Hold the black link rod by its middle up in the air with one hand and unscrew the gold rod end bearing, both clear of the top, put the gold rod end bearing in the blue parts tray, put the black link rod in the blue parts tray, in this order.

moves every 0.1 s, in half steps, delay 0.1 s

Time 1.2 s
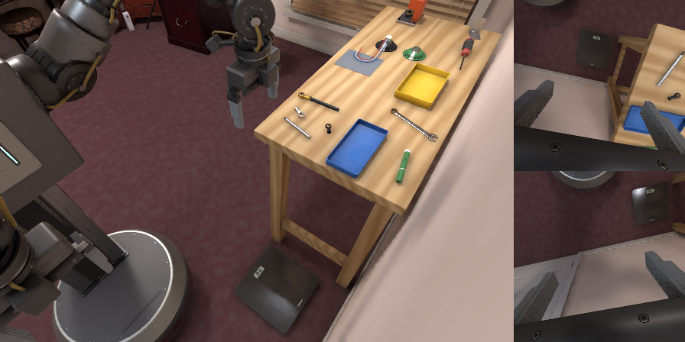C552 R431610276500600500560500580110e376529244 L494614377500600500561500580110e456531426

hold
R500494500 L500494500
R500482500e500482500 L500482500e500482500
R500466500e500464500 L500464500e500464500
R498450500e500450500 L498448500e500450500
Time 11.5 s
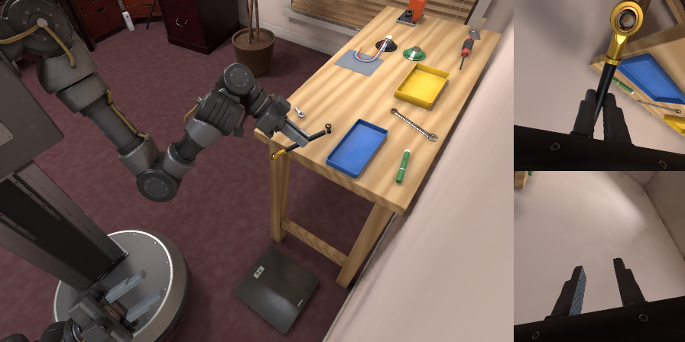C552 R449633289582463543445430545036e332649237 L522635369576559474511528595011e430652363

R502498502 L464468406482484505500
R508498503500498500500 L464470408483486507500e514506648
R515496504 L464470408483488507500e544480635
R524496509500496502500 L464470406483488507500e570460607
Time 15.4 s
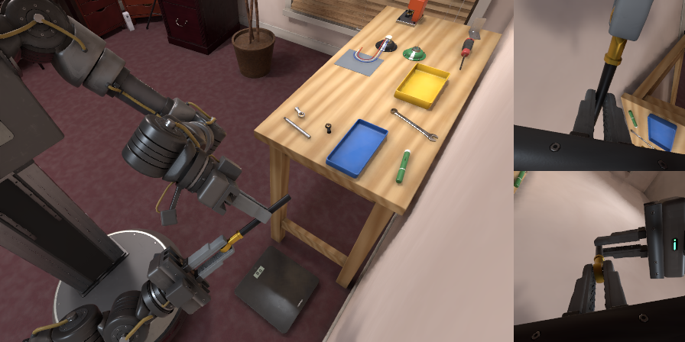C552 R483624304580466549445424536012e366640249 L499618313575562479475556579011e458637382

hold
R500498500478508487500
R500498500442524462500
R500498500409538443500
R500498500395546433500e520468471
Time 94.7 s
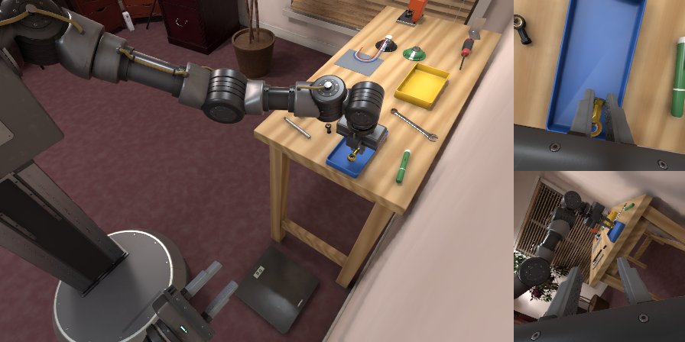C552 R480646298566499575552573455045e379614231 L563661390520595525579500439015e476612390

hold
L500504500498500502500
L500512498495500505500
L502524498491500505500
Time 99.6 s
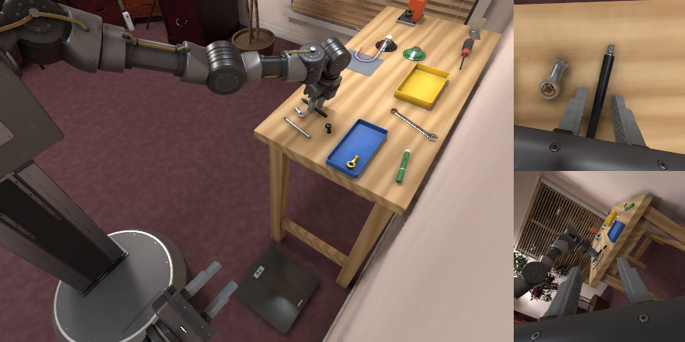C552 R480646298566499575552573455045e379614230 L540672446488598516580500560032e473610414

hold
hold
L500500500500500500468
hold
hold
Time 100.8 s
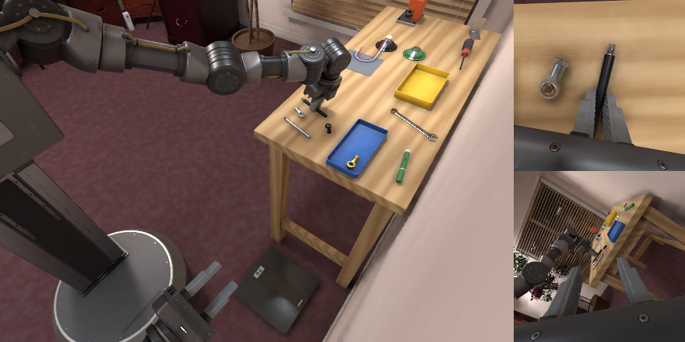C552 R480646298566499575552573455045e379614230 L540672446488598516580500560011e473610414

L501460496500504500500
L504448487500510500500
L514450470502524500500
L525462448504540501500
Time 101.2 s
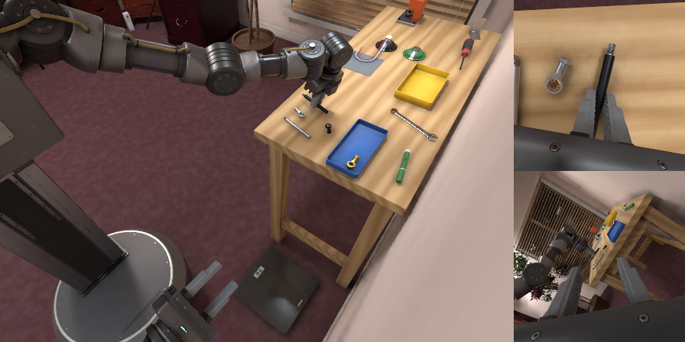C552 R480646298566499575552573455045e379614230 L541665444489598516582500557011e472612414

L536480426504558501500
L543492411504572501500
L546500402504580499500
L548500402504580499500
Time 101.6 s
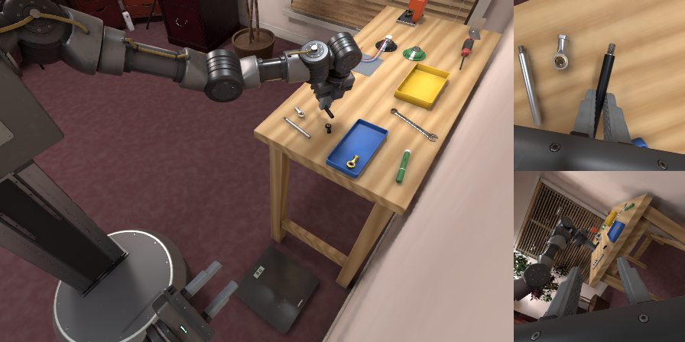C552 R480646298566499575552573455045e379614230 L548661430496597523598499520011e473614407

L550502400504580499500
L548502400504578499500
L546502404504574499500
L542500413504568499500
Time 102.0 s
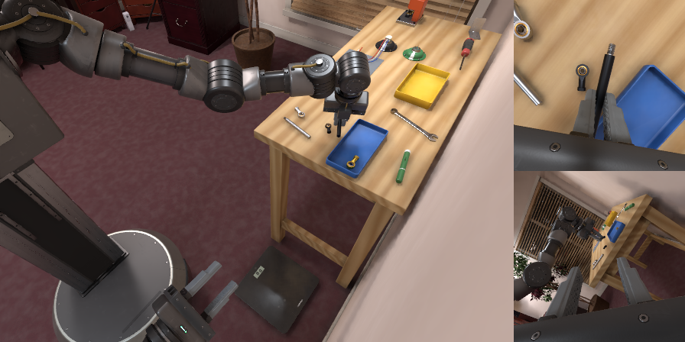C552 R480646298566499575552573455045e379614230 L557662411508597524595500468011e475614399

L530498433502552500500
L520500455502536498500
L509500478500518498500
hold
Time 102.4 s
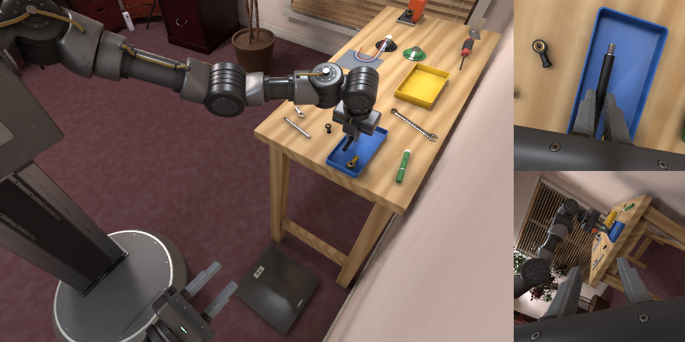C552 R480646298566499575552573455045e379614230 L562662399517596522580500440011e476613395

hold
L500498500
hold
L500502500
L500508500498500502500
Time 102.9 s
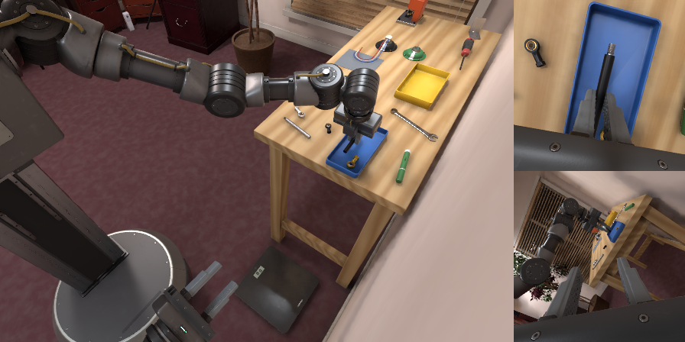C552 R480646298566499575552573455045e379614230 L562662399517596522579500439011e476612395

L500518500495500505500
L500528500491500507500
L498534500491500507500
L498532500493500505500
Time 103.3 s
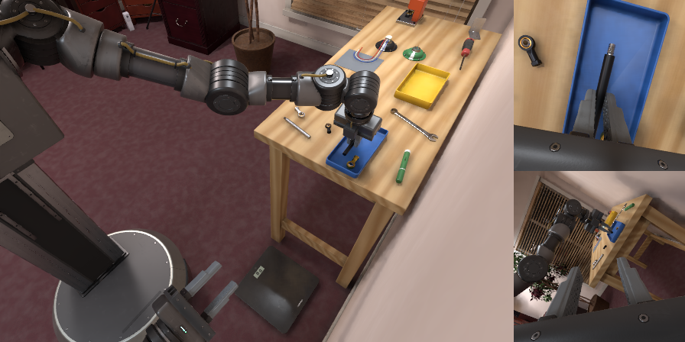C552 R480646298566499575552573455045e379614230 L562667399513598517579500439011e478608394

L498524500
L500514500
L500508500
hold
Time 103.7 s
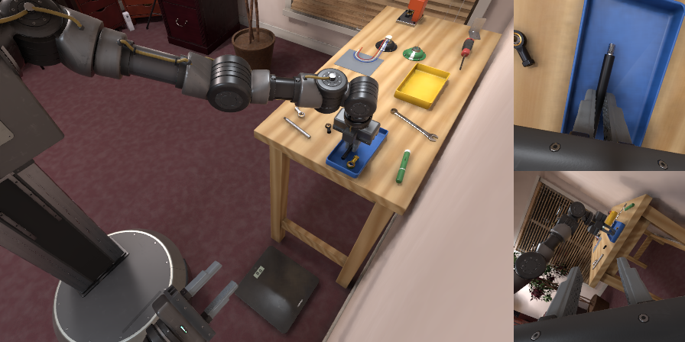C552 R480646298566499575552573455045e379614230 L562671399512598516579500439011e479607394

hold
hold
L500498500500500500517
hold
hold
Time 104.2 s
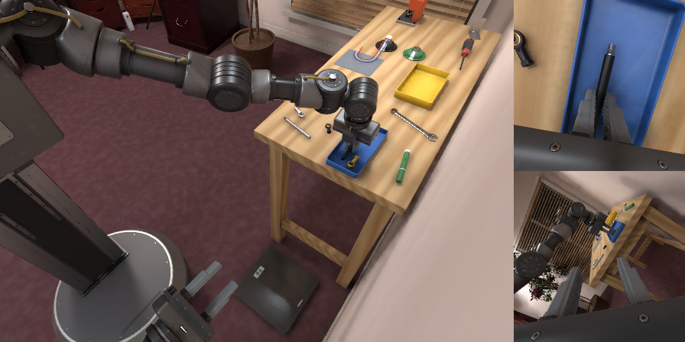C552 R480646298566499575552573455045e379614230 L562671399512598516579500439018e479606394

hold
hold
L500492500502500498500
L500480502503500495500
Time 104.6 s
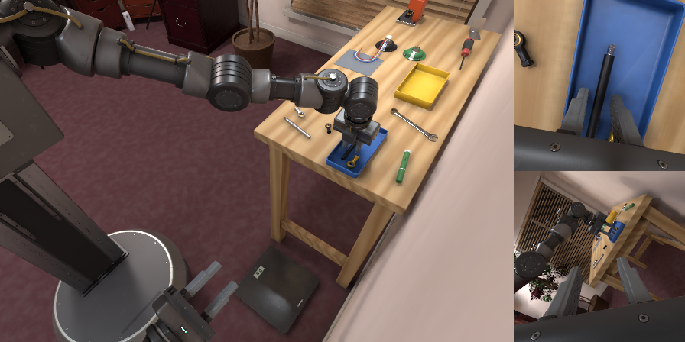C552 R480646298566499575552573455045e379614230 L562671399513598516579500439028e479607394

L504460501507500491500
L510438502508500485500e481538507
Re504494501 L520418501506500473500e477542511
L531406502503500463500e476538516
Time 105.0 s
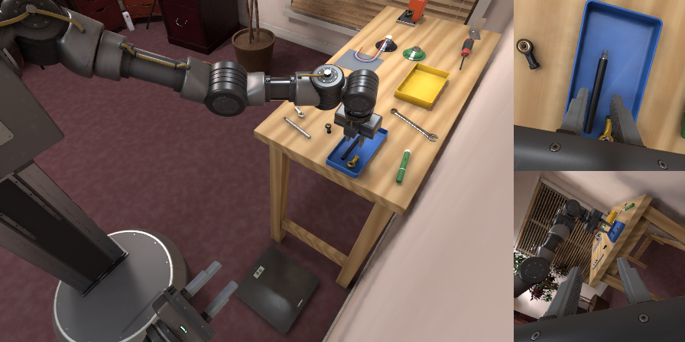C552 R480646298566499575552573455045e379614230 L564660399522595520579494439028e475614395

L537402503500500458500
L539408502498500458500
L533428501497502466500
L522450501498502476500
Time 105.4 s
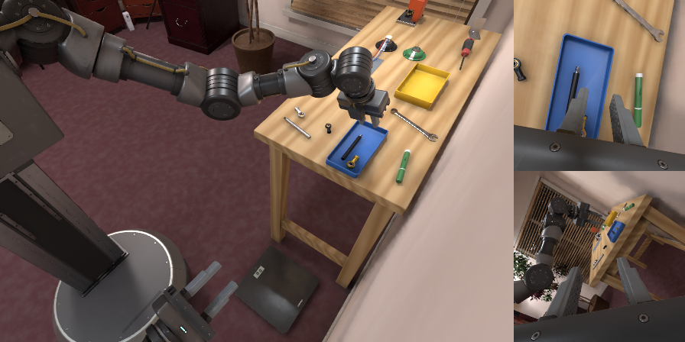C552 R479646298566499575552573455045e380613231 L571643400546587519575474439028e472618399

L512474500
hold
hold
hold
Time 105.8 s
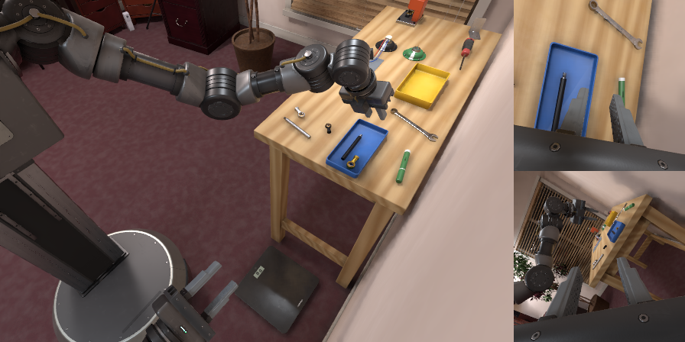C552 R480646298566499575552573455045e380613231 L573640400551584518573470439028e472618399

hold
hold
hold
hold
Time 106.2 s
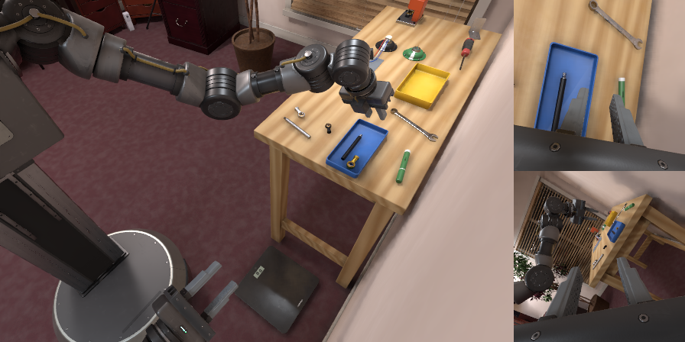C552 R480646298566499575552573455045e379613231 L573640400551584518573470439028e472618399

hold
hold
hold
hold
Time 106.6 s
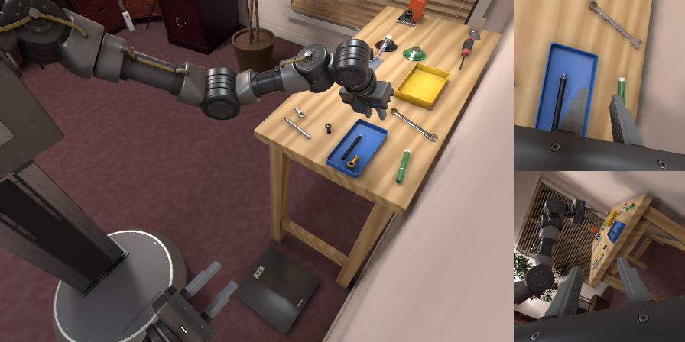C552 R480646298566499575552573455045e379613231 L573640400551584518573470439028e472618399

done
